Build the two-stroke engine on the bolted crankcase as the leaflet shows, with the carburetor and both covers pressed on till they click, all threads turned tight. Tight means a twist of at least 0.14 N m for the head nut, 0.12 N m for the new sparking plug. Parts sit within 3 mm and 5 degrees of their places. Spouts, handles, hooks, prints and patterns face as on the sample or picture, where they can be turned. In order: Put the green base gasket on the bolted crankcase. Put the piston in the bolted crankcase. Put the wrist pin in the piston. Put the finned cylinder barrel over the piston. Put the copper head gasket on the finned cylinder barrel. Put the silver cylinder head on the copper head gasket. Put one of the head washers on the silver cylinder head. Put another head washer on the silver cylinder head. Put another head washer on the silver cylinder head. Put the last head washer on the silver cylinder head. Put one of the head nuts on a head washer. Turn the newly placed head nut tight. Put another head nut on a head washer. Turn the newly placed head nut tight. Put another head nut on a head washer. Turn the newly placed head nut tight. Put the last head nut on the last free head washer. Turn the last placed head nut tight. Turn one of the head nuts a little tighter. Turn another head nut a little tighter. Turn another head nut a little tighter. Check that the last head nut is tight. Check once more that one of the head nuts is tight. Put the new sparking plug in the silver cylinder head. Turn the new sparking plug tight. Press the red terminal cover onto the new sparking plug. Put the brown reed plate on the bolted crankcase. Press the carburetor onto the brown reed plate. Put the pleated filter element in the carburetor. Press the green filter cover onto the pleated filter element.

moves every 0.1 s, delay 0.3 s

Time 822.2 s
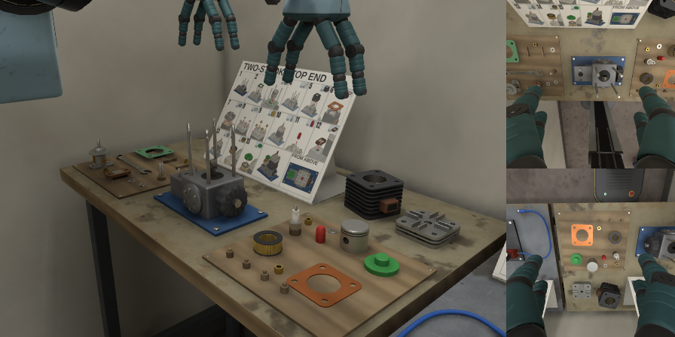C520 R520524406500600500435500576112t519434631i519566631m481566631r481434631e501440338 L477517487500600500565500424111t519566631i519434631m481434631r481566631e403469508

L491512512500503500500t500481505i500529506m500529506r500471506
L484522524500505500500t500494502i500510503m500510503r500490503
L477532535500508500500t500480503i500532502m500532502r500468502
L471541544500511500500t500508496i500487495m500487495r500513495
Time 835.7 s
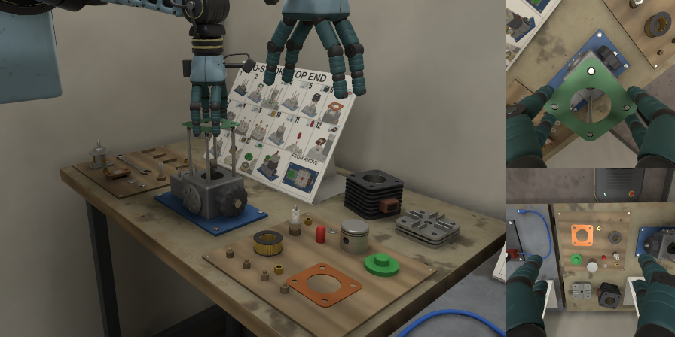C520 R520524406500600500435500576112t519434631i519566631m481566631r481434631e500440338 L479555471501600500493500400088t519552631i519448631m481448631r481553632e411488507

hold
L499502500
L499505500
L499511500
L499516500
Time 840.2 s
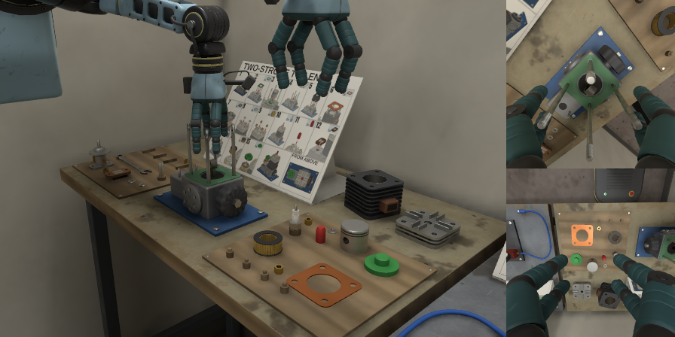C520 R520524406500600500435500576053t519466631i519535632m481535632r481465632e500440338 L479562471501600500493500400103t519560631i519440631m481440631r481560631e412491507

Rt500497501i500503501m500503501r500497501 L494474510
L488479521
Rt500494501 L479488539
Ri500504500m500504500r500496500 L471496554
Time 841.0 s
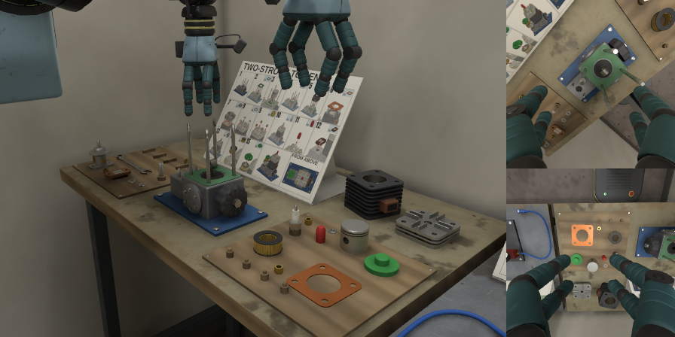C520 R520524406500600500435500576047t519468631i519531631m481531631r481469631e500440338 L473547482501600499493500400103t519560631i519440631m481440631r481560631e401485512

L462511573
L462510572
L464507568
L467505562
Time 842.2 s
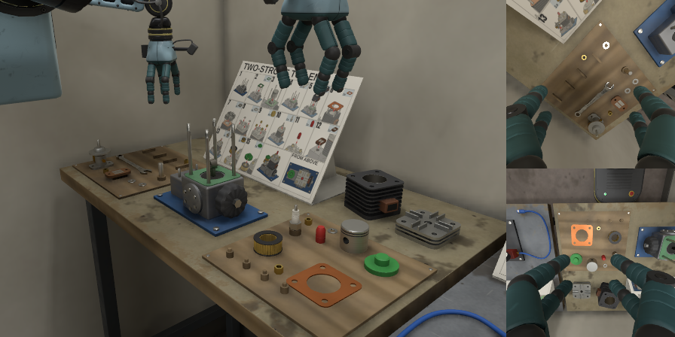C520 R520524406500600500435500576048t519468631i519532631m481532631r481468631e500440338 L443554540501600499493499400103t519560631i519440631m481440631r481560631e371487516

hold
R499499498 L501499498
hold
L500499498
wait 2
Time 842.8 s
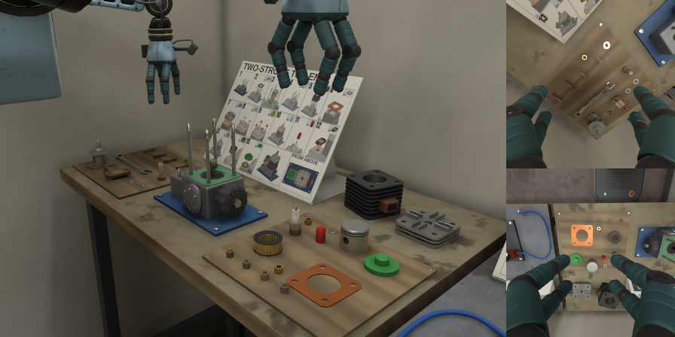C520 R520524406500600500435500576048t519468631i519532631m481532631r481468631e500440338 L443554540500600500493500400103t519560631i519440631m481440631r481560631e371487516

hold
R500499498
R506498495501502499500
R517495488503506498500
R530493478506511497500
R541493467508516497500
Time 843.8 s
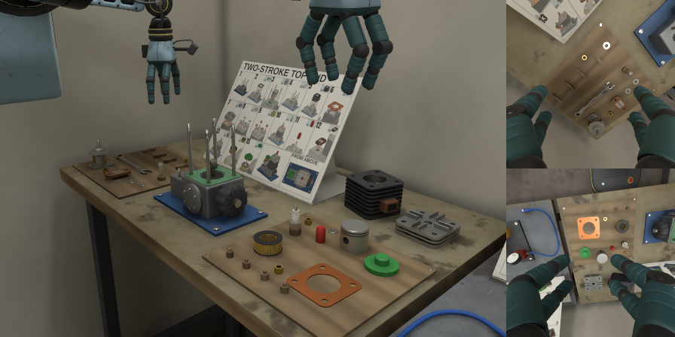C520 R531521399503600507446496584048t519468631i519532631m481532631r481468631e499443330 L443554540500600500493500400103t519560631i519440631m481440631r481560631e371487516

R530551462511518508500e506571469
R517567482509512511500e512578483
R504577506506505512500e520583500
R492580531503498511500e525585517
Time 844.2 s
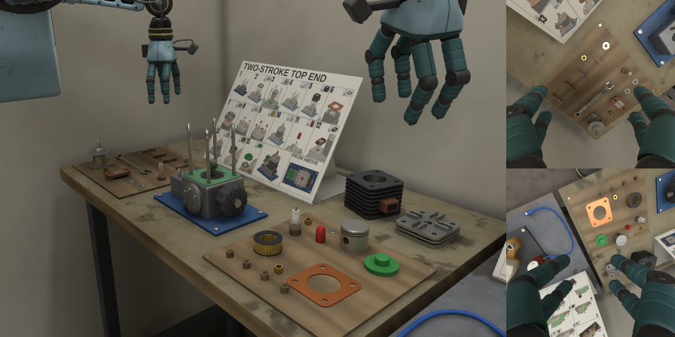C520 R547528382503598521470480593048t519468631i519532631m481532631r481468631e498459312 L443553539500600500493500400103t519560631i519440631m481440631r481560631e371487516

R483576552500491509500e530572535
R477565568496484505500e533557551
R475551574493478500500e535540563
R477537573490476495500e532525568
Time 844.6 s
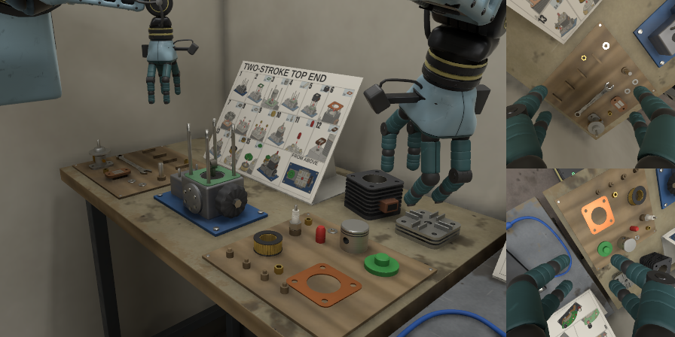C520 R549554384490595529479470593048t519468631i519532631m481532631r481468631e503486310 L444553539500600500493500400103t519560631i519440631m481440631r481560631e371487516

R482525565489476491500e527512567
R488514555488478488500e522501563
R493507543489481487500e516495554
R498501532491484487500e512491546
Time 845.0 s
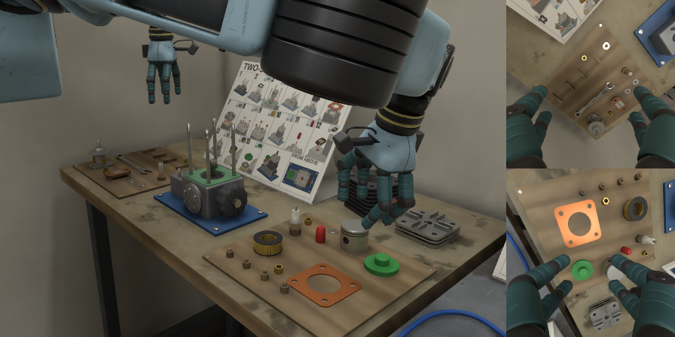C520 R541571408483597518457477587048t519468631i519532631m481532631r481468631e514503328 L444553539500600500493500400103t519560631i519440631m481440631r481560631e371487516

R501498522493488489500e507491533
R501498513496493493500e504494522
R501498506498497496500
hold
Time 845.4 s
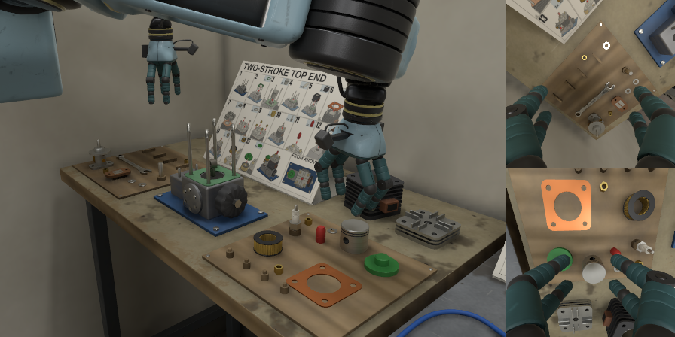C520 R539574423495600503436495577048t519468631i519532631m481532631r481468631e520502348 L443554540500600500493500400103t519560631i519440631m481440631r481560631e371487516

hold
hold
R501502501
R504504503
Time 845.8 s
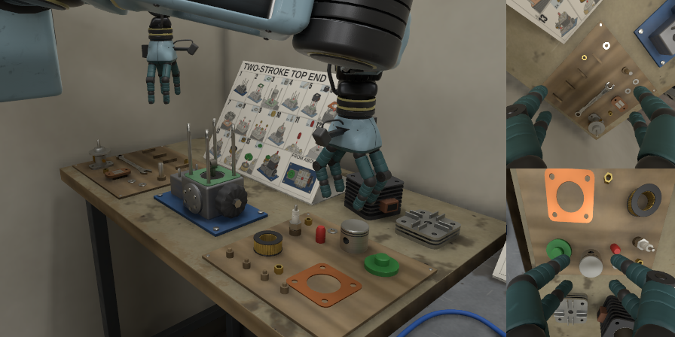C520 R540574425500600500433500574048t519468631i519532631m481532631r481468631e521500353 L443553540500600500493500400103t519560631i519440631m481440631r481560631e371487516

R507509507
R510514509500499500500
R510521509
R508527508
R505530505
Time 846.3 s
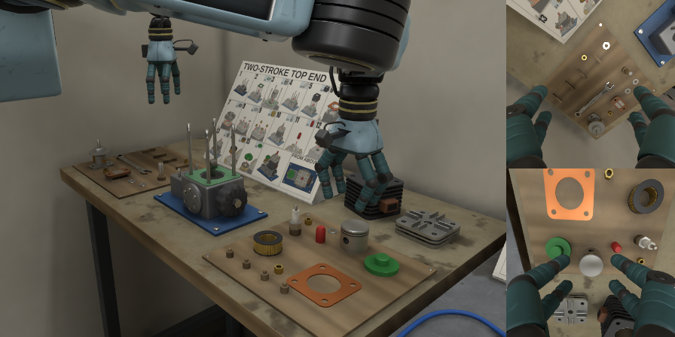C520 R541575426500600500433500574048t519468631i519532631m481532631r481468631e521501355 L443553539500600500493500400103t519560631i519440631m481440631r481560631e371487516

R502530502501500499500
R500525499
R499518499
R499512499
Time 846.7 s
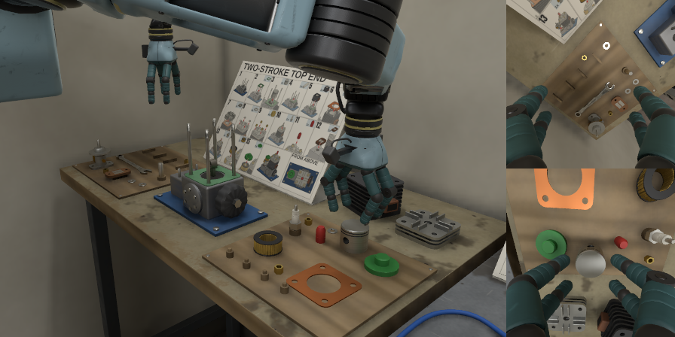C520 R545584429499600499432500574048t519468631i519532631m481532631r481468631e520505361 L443554540500600500493500400103t519560631i519440631m481440631r481560631e371487516

R500507499
hold
hold
hold
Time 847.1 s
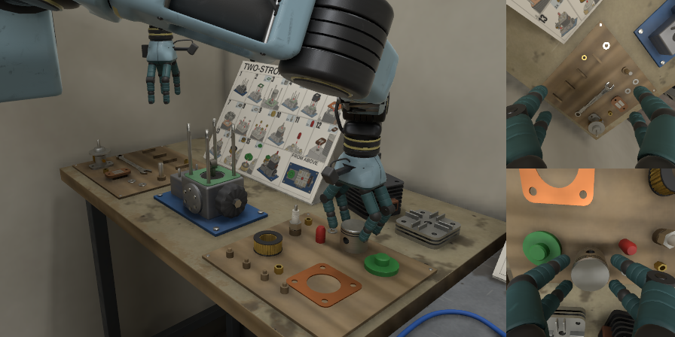C520 R545591430500600500432500574048t519468631i519532631m481532631r481468631e519508362 L443553539500600500493500400103t519560631i519440631m481440631r481560631e371487516

hold
Rt500505500i500495500m500495500r500505500
hold
Rt500505500i500495500m500495500r500505500
Rt500505500i500495500m500495500r500505500
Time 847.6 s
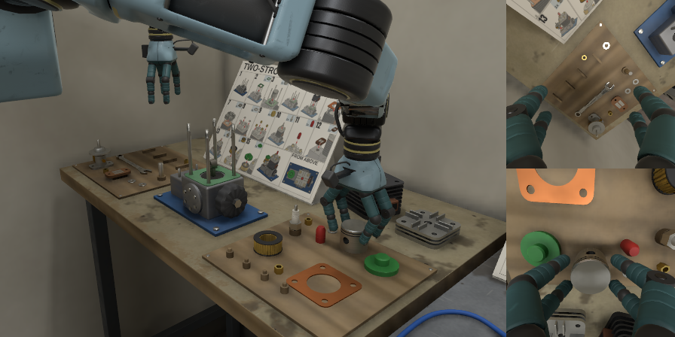C520 R545592430500600500432500574048t519468631i519532631m481532631r481468631e519509363 L443553540500600500493500400103t519560631i519440631m481440631r481560631e371487516

Rt500505500i500495500m500495500r500505500
Rt500505500i500495500m500495500r500505500
Rt500501500i500499500m500498500r500502500
Rt500507498i500490497m500489497r500511497
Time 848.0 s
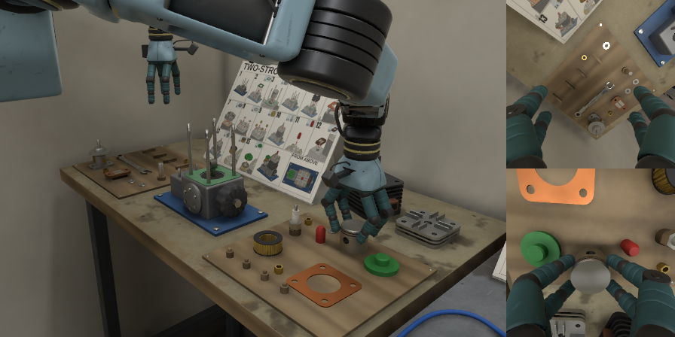C520 R545592430500600500432500574035t519474631i519526631m481526631r481474631e519509363 L443553540500600500493500400103t519560631i519440631m481440631r481560631e371487516

Rt500513495i500480493m500480493r500520493
Rt500517494i500475490m500474490r500525490
Rt500515495i500477491r500524491
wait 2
R499496499
R499493499
R497486500
R494478503
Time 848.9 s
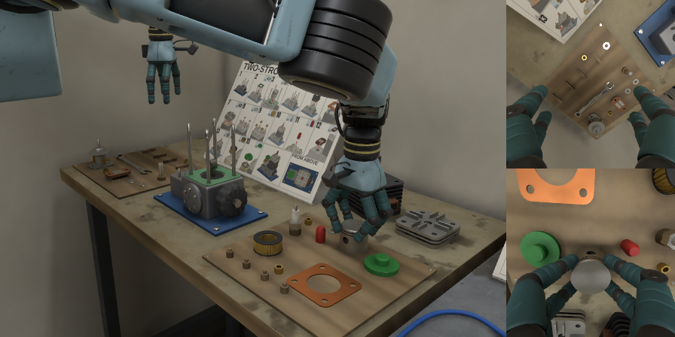C520 R545592430500600500432500574028t519478630i519523630m481524631r481477630e519509363 L443553540500600500493500400103t519560631i519440631m481440631r481560631e371487516

R484468509
R473460516
R463455522
R458453525500501501500
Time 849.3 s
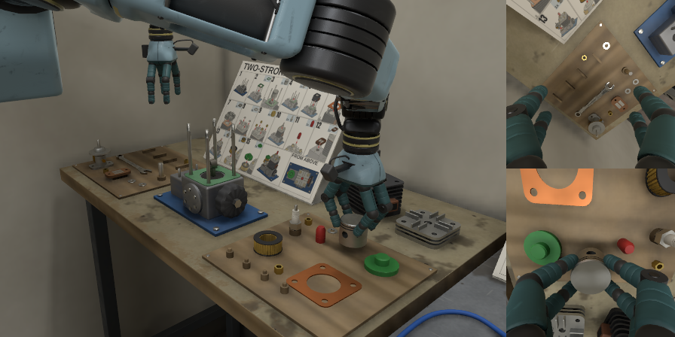C520 R544588430500600500432500574028t519478630i519523630m481524631r481477630e519507362 L443553540500600500493500400103t519560631i519440631m481440631r481560631e371487516

R455452528
R453453529
R453454529e500484527
R452455529500501500500
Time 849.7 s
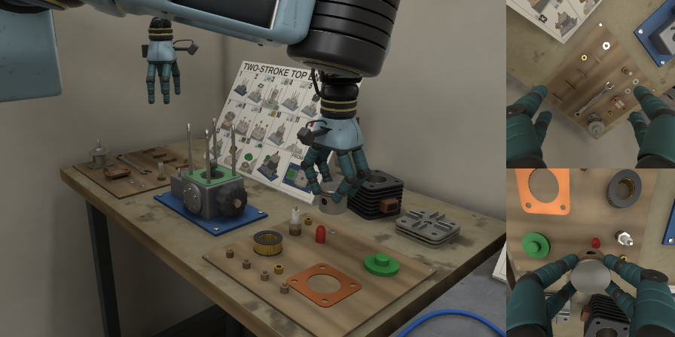C520 R534574437501600500433500574028t519478630i519523630m481524631r481477630e521502362 L443553539500600500493500400103t519560631i519440631m481440631r481560631e371487516

R451456530
R450457530
R449459531500501501500
R449462531
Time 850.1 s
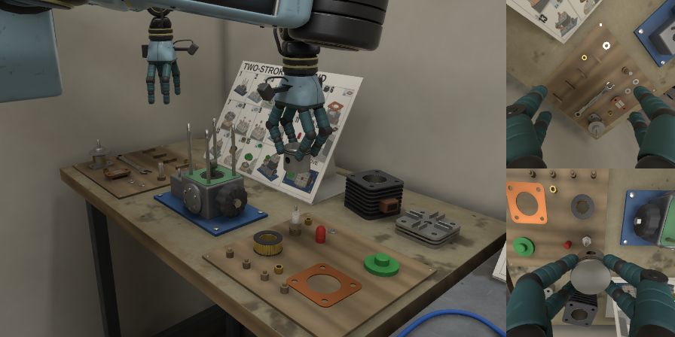C520 R518559447500600500433500574028t519478630i519523630m481524631r481477630e521497370 L443554540500600500493500400103t519560631i519440631m481440631r481560631e371487516

R447468532
R446475532
R450488529
R458499525
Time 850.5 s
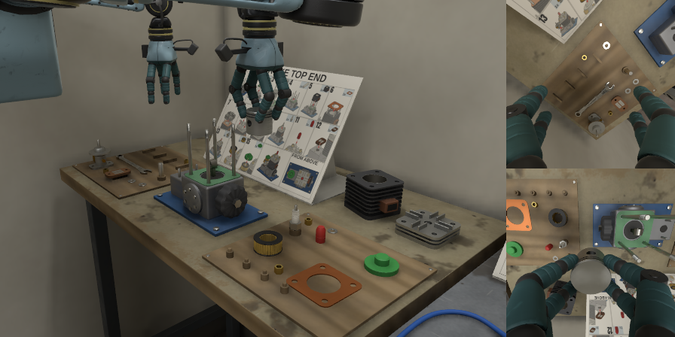C520 R501545458500600500434500575028t519478630i519523630m481524631r481477630e518493383 L443554540500600500493500400103t519560631i519440631m481440631r481560631e371487516

R470507517500501500500
R481509510
R490506504
hold
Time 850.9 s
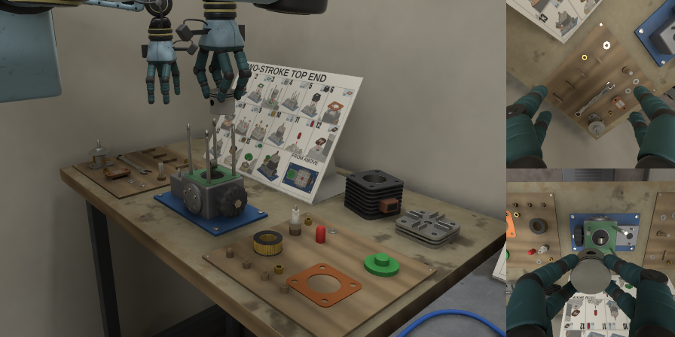C520 R483539468500600500434500576028t519478630i519523630m481524631r481477630e511490396 L443554540500600500493500400103t519560631i519440631m481440631r481560631e371487516

hold
hold
R500502498501499500500
R500504498501498500500
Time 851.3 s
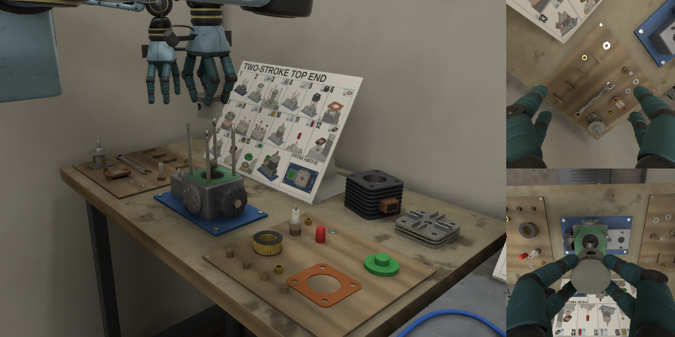C520 R478542471500600500435500576028t519478630i519523630m481524631r481477630e508491400 L443554540500600500493500400103t519560631i519440631m481440631r481560631e371487516

R501508498501498500500
R501512497501498500500
R501516497i501477491m501476490r501523491
R500518498i501477491m501476490r501523491
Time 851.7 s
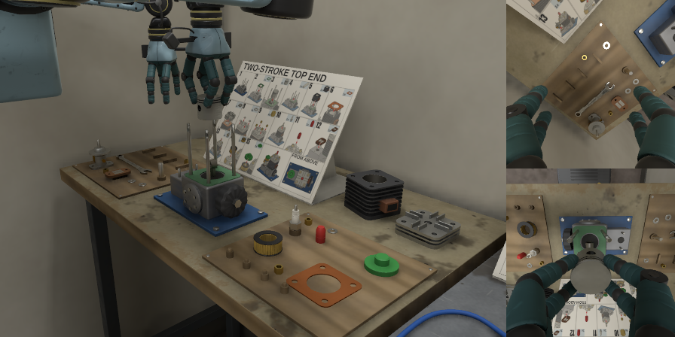C520 R478543471500600500434500575028t519478630i519523630m481524631r481477630e508492400 L443554540500600500493500400103t519560631i519440631m481440631r481560631e371487516

R500519498i501478491m501476490r501523491
R499519498t499513496i501478492m501476491r501524491
R499520498i501478492m501476491r501524491
R500519498i501478492m501476491r501524491
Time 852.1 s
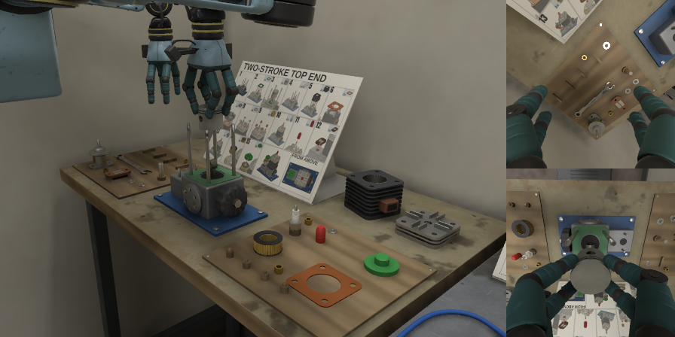C520 R479549471500600501433499574028t519478630i519522630m481523630r481477630e508494399 L443554540500600500493500400103t519560631i519440631m481440631r481560631e371487516

R500520498i502478492m502476491r502524491
R500519498i502478492m502476491r502524491
R500517499i502478492m502476491r502524491
R499514499i502478492m502476491r502524491
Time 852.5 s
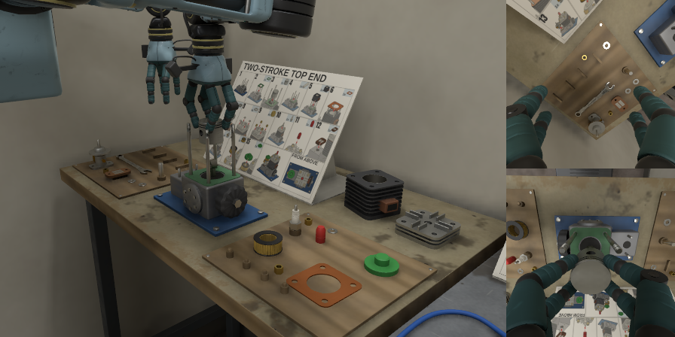C520 R479556471500600501433499574028t519478630i519522630m481523631r481477631e508497399 L443554540500600500493500400103t519560631i519440631m481440631r481560631e371487516

R499510498i502478492m502476491r502524491
R500506498i502478492m502476491r502524491
R500503498i502478492m502476491r502524491
Ri502478492m502476491r502524491
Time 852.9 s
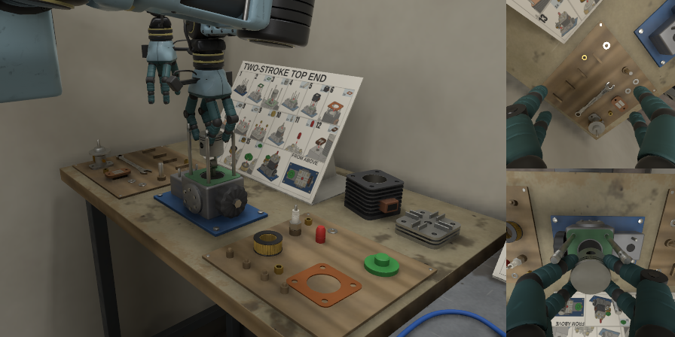C520 R479562471500600501433499574028t519478630i519522630m481523631r481477631e507500399 L443554540500600500493500400103t519560631i519440631m481440631r481560631e371487516

Ri502478492m502476491r502524491
Ri502478492m502476491r502524491
Ri502478492m502476491r502524491
Ri502478492m502476491r502524491
Ri502478492m502476491r502524491
Ri502478492m502476491r502524491
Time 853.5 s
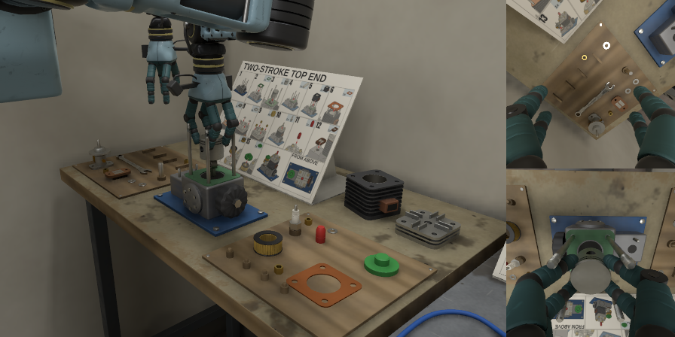C520 R479563471500600501433499574028t519478630i519522630m481523631r481477631e507501399 L443554540500600500493500400103t519560631i519440631m481440631r481560631e371487516

R500499498i502478492m502476491r502524491
Ri502478492m502476491r502524491
Ri502478492m502476491r502524491
Ri502478492m502476491r502524491
Ri502478492m502476491r502524491
Ri502478492m502476491r502524491
Ri502478492m502476491r502524491
R500499498i502478492m502476491r502524491
R500500498i502478492m502476491r502524491
R500502498i502478492m502476491r502524491
R500504498i502478492m502476491r502524491
R500506498i502478492m502476491r502524491
R500506498i502478492m502476491r502524491
R500506498i502478492m502476491r502524491
R500506498t498513496i503478492m502476491r502524491
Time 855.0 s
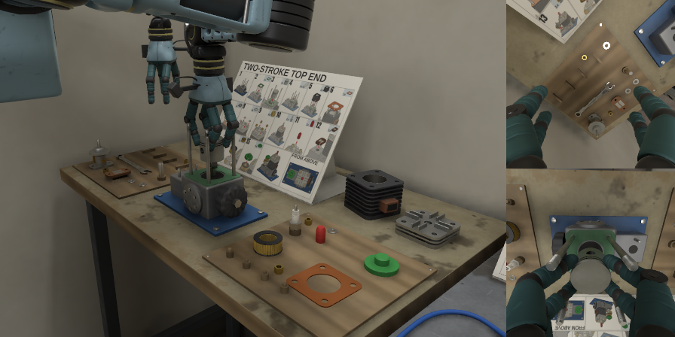C520 R479565471500600501433499574028t519478630i519522630m481523631r481477631e507501399 L443554540500600500493500400103t519560631i519440631m481440631r481560631e371487516

R500506498i503478492m503476491r503524491
R500506498i503478492m503476491r503524491
R500506498i503478492m503476491r503523491
R500507499i503478492m503476491r503523491
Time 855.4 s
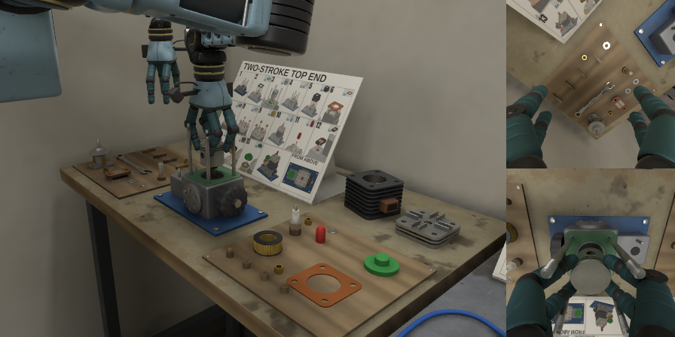C520 R479567471500600501433499574028t519478630i519522630m481524631r481477631e507502399 L443554540500600500493500400103t519560631i519440631m481440631r481560631e371487516

R500507499i503478492m503476491r503523491
R500507498i503478492m503476491r503523491
R500506498i503478492m503476491r503524491
R500506498i503478492m503476491r503523491
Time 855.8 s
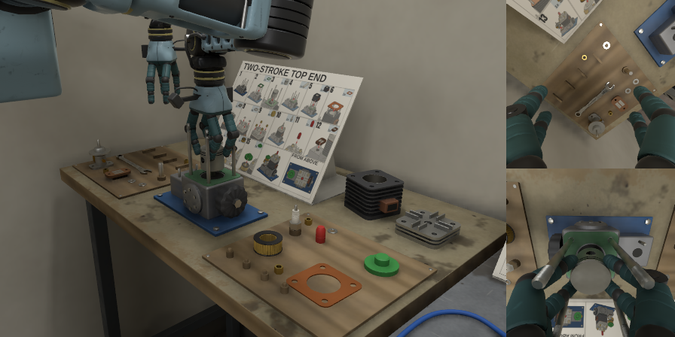C520 R479570471500600501433499574028t519478630i519522630m481524631r481477630e506504399 L443554540500600500493500400103t519560631i519440631m481440631r481560631e371487516

R500506498t499513496i503478492m503476490r503524491
R500505498i503478492m503476490r503524491
R500504498i503478492m503476490r503524491
R500503498i503478492m503476491r503524491
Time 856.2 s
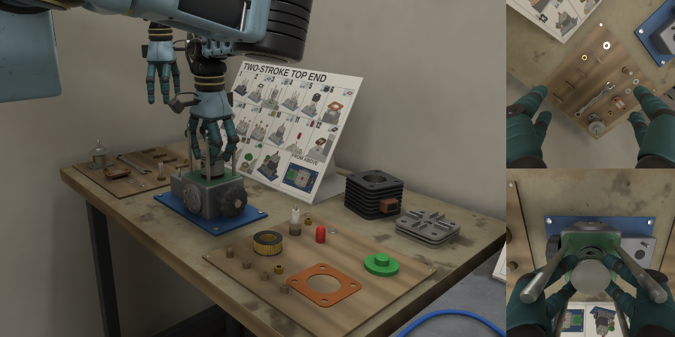C520 R479572471500600501433499574028t519478630i519522630m481524631r481477630e506505399 L443554540500600500493500400103t519560631i519440631m481440631r481560631e371487516

Ri503478492m503476491r503523491
R500499498i503478492m503476491r503523491
Ri503478492m503476490r503523491
Ri503478492m503476490r503523491
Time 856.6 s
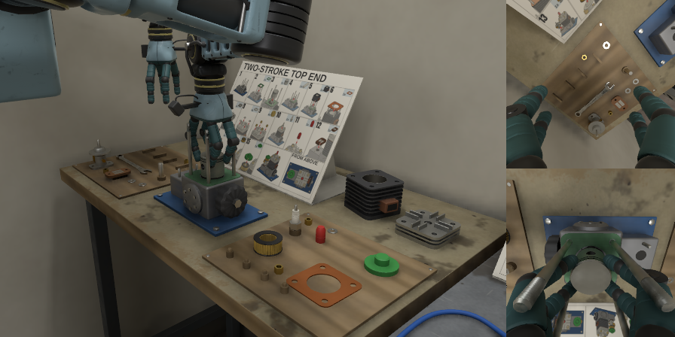C520 R479573471500600501433499575028t519478630i519522630m481524631r481477630e506505399 L443553540501600500493500400103t519560631i519440631m481440631r481560631e371487516

Ri503478492m503476490r503523491
Ri503478492m503476490r503523491
Ri503478492m503476490r503523491
Rt500507498i501487496m501486496r501513496
Rt500501500i500499500m500499500r500501500
Rt500498500i500502500m500502500r500498500
Rt500496500i500504500m500504500r500496500
hold
R499500499
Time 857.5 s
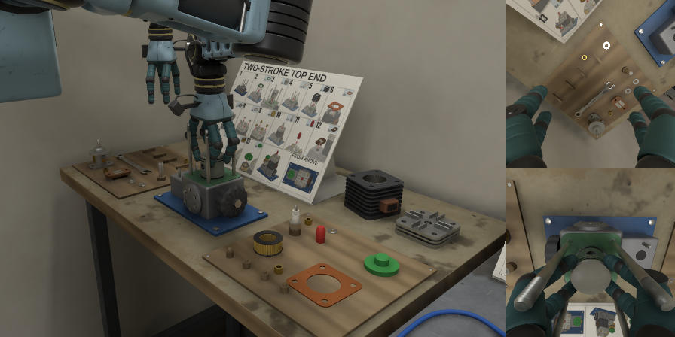C520 R479573471500600501433499574030t519478631i519523631m481525631r481476631e506505399 L443554540500600500493500400103t519560631i519440631m481440631r481560631e371487516

hold
Rm500499500
hold
hold
R500497498 L500501496500495501500t500490500i500510500m500510500r500490500
